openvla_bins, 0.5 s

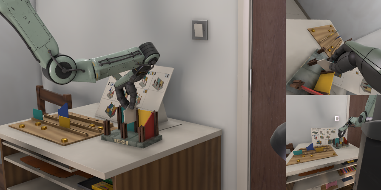R -53 42 1874, 16 88 44, -81 -14 57, 0, tips 19 48 148, 31 66 150, 8 66 150, -14 52 67. Base. Camera 581, -4 -98 -21

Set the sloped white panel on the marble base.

129 161 135 133 129 129 0 128 128 128 128 128 128 128 128 128 128 128 128 128 128 128
